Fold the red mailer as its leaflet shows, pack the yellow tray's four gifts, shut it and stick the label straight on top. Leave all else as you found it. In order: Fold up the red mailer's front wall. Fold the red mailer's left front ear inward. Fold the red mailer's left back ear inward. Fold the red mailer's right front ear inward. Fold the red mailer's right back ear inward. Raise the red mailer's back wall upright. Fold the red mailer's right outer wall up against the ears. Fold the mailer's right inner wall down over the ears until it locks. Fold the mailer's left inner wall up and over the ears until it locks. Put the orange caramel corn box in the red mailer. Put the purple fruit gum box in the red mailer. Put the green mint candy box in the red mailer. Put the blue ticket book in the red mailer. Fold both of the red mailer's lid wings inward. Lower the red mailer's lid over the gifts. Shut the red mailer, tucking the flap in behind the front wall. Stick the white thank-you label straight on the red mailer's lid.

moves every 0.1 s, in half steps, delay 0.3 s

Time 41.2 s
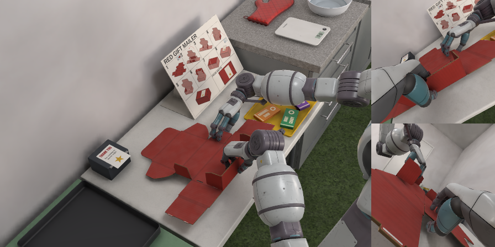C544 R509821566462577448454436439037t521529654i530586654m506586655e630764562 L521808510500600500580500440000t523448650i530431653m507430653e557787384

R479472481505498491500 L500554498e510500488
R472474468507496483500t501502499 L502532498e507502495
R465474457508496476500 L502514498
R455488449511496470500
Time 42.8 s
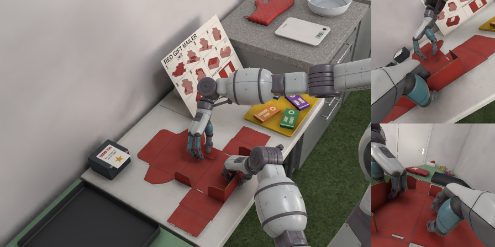C544 R492822547511593464437478425033t522533653i530586654m506586655e601749559 L521824510499600500580501440000t523448650i530431653m507431653e560787381

R522500533t499502500i500495500m500495500
R521508529500500498500t499502500i500496500m500497500
R519508529t500503500m500497500
R519508527t500503500
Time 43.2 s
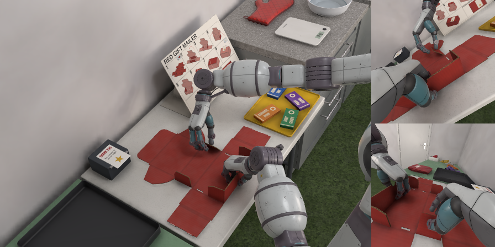C544 R496816553523592469437490423022t522537653i530579655m506579655e599744562 L521824510499600500580501439000t523448650i530431653m507431653e560787381

R518508525t501505499i500496499m500497499
R513506516t500499500i500499500m500499500
Rt500501500i500499500
Rt500507498i500496498m500498499
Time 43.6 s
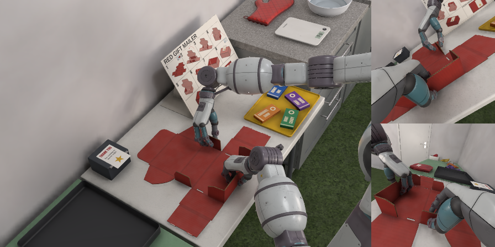C544 R500818559523592469437490423016t521539653i530576655m506576655e601744564 L521824510499600500580501440000t523448650i530431653m507431653e560788381

Rt500501500i500499500m500499500
R498502502t500502501i500498501m500496500
Rm500496501
Rt500502501i500496500m500495500
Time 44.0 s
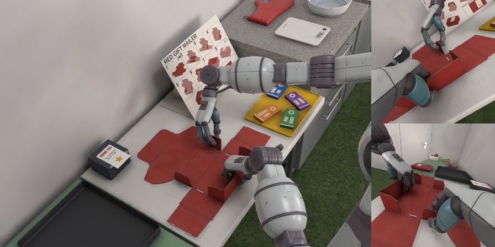C544 R502819561523592469437490423011t522542652i530573654m506574654e603745565 L521824510499600500580501440000t523448650i530431653m507431653e560787381

Rt500504500i500494500m500495500
Rt500505500m500495500
Rt500502499i500499499m500499499
Rt501515495i500492496m501495497
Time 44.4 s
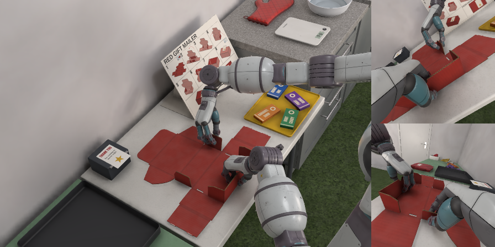C544 R502819561523592469437490423004t522544653i530570655m506569655e602744565 L521824510499600500580501440000t523448650i530431653m507431653e560787381

Rt503528488i499485492m501491494
Rt504535484i499480490m501487493
Rt504533484
Ri500480491
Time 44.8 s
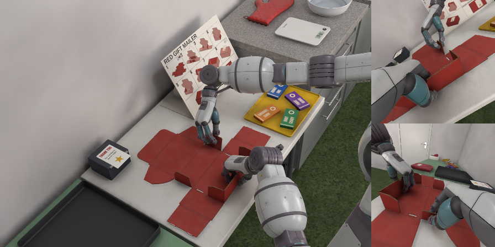C544 R502819561523592469437490423000t522547653i530566654m506568655e602745565 L521824510499600500580501440000t523448650i530431653m507431653e560787381

Rt505532485
Rm501487493
hold
hold
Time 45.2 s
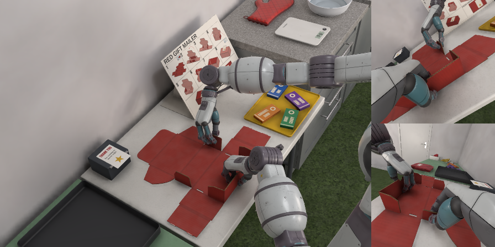C544 R502819561523592469437490423000t521549652i529565653m506568654e602745565 L521824510499600500580501440000t523448650i530431653m507431653e560787381

R493498495505496503500e503494506 L502522498
R490494489508492511500 L502530498
R498488486513492518500 L502532498
R510488488516496526500
R518486487519500529500
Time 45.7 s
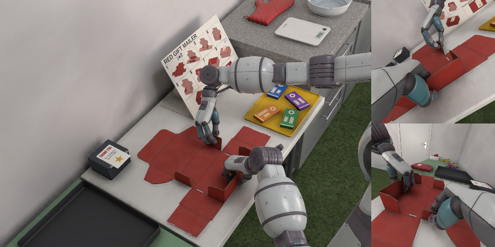C544 R502819561523592470438490423000t522549652i531565654m507568654e602744565 L521824510499600500580501439000t523448650i530431653m507431653e560787381

R522488486519500531500
R524490484519500529500
R525494482519500529500
R527496481519500529500
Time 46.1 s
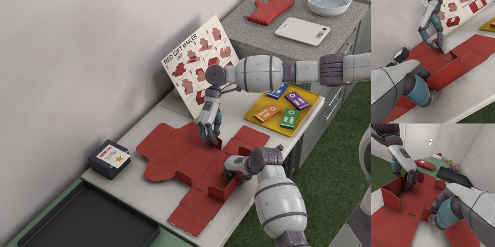C544 R502816558509598481442490419000t522549652i531565654m507566654e615748570 L521824510499600501580502440000t523448650i530431653m507431652e561787381

R529500481517500530500e586516516
R527502481517500530500
R529506479517500528500
R529510477519498527500
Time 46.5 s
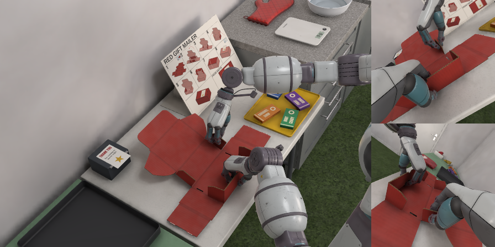C544 R506814555489599496444491418000t522549652i531565654m507566653e633753575 L521824510499600501580502440000t523448650i530431653m507432652e561787381

R529512479519498529500i498478489m500490495
R529514479519500529500
R531518479517500528500
R529522477517500528500
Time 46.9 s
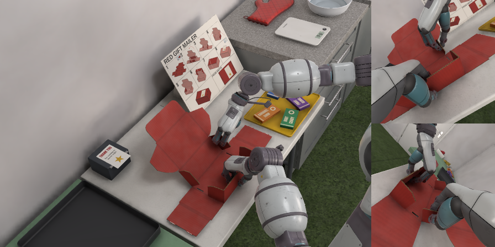C544 R511814552467594511446491416000t522549652i531566654m507566653e653756576 L521824510499600501580502439000t523449650i530432652m507432652e561787381

R529526479519498527500
R529528477519498527500
R527530479518500525500 L500528498498498498500t502480492i499513495m500505498
R518524485510500514500 L498516498498494498500t501493497i500505498m500502499
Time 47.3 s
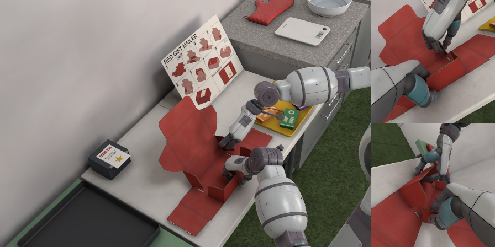C544 R515815550450584522447491415000t521549652i531566654m506566653e663759574 L521824510499600501579501439000t523449650i530432652m507432652e561787381

R509516490 L498506498498492498500t500501500i500499500m500499500
Rt507532485m501491496 L496500499498494498500
L498494498i500499500m500499500
L503470495502498498500t500499499i500498500m500499500
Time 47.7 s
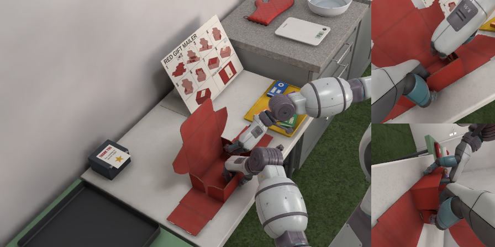C544 R519818547437571532449492414000t520549652i531566654m506566653e674763570 L521824510499600501580501440000t523449650i530432652m506431652e561788381

L513444490507500495500t500501499i500497500m500497500
L520418485511500492500t500507500i500492501m500493501e493494481
L519410479513500490500t499511502i500492502m500492502e492492475
L505414471518500487500t499510503i500494502e490488465
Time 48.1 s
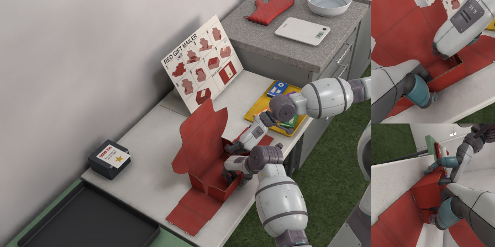C544 R519818546436570532449492414000t521549652i531566654m507566653e674763570 L521822510500600501582500443002t522453651i530431652m506430652e562788382

L484428462522500484500t499505502i500497501m499497501e491484447
R502514500500500498500 L457456450525500480500e490476425
L436476444529500477500i499498500m500499500e490468413
L423488440531500477500e490462404
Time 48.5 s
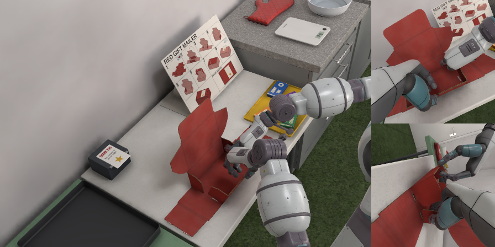C544 R519818546436570531449492414000t521549652i531566654m507566653e674763570 L524805506506599510582501443020t522462652i530422654m506422654e561787377

L421490440533500478500i500499500e493460408
L424494444533498478500e494460416
Rt508532485i497477488 L429502449533498478500e496464428
L437518464531500479500e500474449
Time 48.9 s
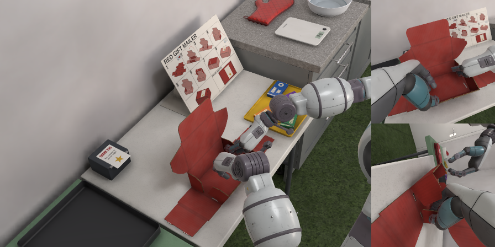C544 R519818546436570531449492414000t521549652i531566654m507566653e674763570 L512797495522593531582500442023t521464653i530420654m506420654e558779356

L446536479531500479500
L454550493533498476500
L461560498533498476500
L464564500531498479500
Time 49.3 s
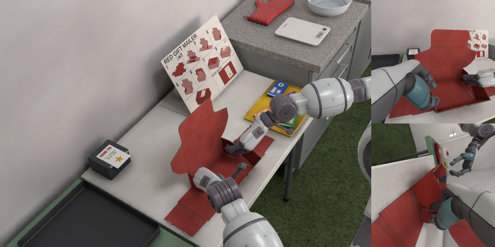C544 R519818546436570531449492414000t521549652i532566654m507566653e675763570 L501797488534581548582500442023t521464653i530420654m506420654e557774346

L462562502531498479500
L466558502529498481500
L472550503526500484500
L482530503514500490500
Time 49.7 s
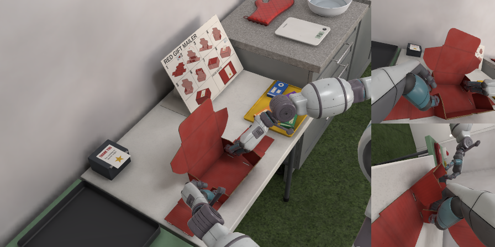C544 R519818546436570531449492414000t522549652i532565654m507566653e675763570 L492806488545563563582500443023t521464653i530420654m506420654e557774346

L492512503
hold
hold
hold
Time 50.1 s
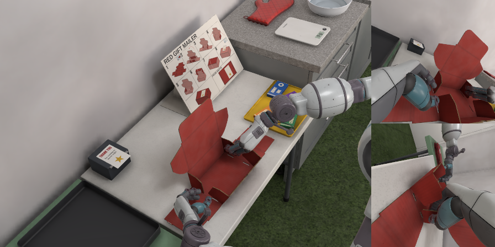C544 R519818546436570531449492414000t522549652i532565654m507566653e675763570 L486815489551545573582500443023t521464653i530420654m506420654e560779354

Rt509532485i497476488
Lt500505501i500493501m500497501
Lt500527503i500471500m499480502
R500512500 Lt500554496i500447492m499452496
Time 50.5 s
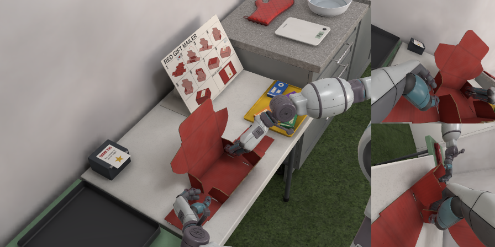C544 R519818546436570531449492414000t522549652i532565654m507566653e675763570 L487815488551546573582500443023t521464653i530420654m506420654e560779354

Lt500567480i500436479m500440486
Lt498549479i499456481m500444478
Lt497528481i499477486m501467482
Lt501511490i500489492m500483489
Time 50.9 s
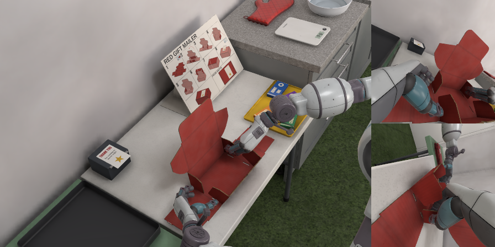C544 R520818546436570531449492414000t521549652i529566654m507566653e675763570 L487815489551546573582500443101t521503654i530378651m505386654e560779354

Lt502505494m500494495
Rt510532485m500491497
hold
L505504505
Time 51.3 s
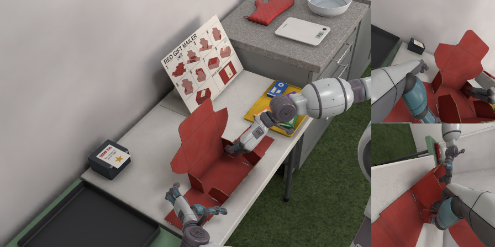C544 R520818546436570531449492414000t521549652i529566654m507566653e675763570 L487815488551546573582500443119t521544631i530341631m506340632e560779354

R504516497 L516512526500506500500
R506518497 L532518545502510500500
R507522495 L538520559
R508520497 L540518556500504500500
L537516551
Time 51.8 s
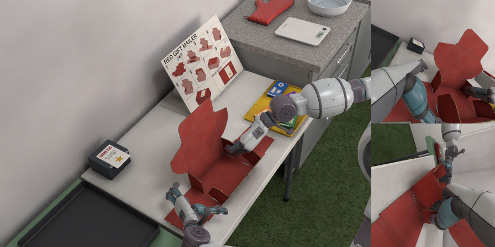C544 R520818546436570532449492414000t521549652i529566654m507566654e675763570 L488816490552546572581500442119t521544630i530340631m506339631e560780355

L531512541
L526510534
R502512498 L519508527t501497503i500503503m500503503
R502512498 L509506519t500493505i500507506m500506506
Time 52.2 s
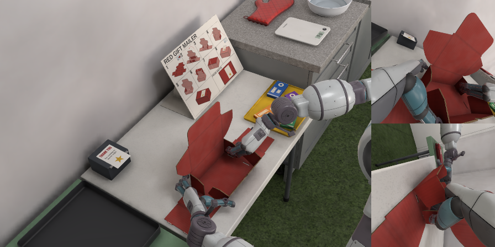C544 R521819545436570532449492414000t520549652i529566654m507566654e676764569 L496819501555545570579500439119t521545630i530340631m506339631e561783362

L502504510t500490510i500510509m500509509
L497500505500498502500t500487511i500511509m500510509
L492500503i500511509m500511509
Rt511532485i500475487m500492496 L490498504t501489507i500511508m500511508
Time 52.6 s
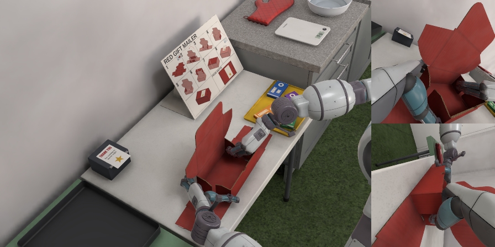C544 R521820545436570532449492414000t521549652i529566654m507565654e676764569 L500821505556545569578499438119t522545630i530343634m506342634e562784365

L490498504t501497502i500511508m500511508
L490496502t501499500i500511507m500511507
L490496500t502498501i500503502m500502500
L492496499t501493505i500500499
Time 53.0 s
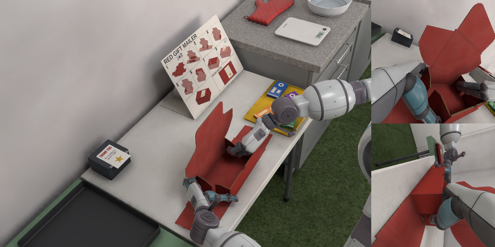C544 R521820545436570532449492414000t521549652i529567654m506565654e676764569 L498820505556546569578500437119t520539636i530357645m506355646e561784365

L493498497t501491507i500500499m500500499
L493498497t501491506i500501500
Rt507521492i500483492m500495498 L495498497t501496502i500503501
Rt502505499i500496499m500499500 L495496497i500504502
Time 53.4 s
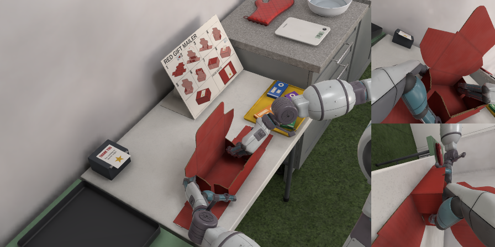C544 R521820545436570532449492414000t522549652i529567654m506565654e676764569 L497819505555546570578500438119t520536639i530363649m506362649e560784365

Rt500499500i499500500m500501500 Li500505502
Ri499500500 Lt502496501i500507503m500503501
R502504500495500497500t500500499i500500499m500501499 Lt501496502i500508503
R513486496483508495500t500500499i500501499
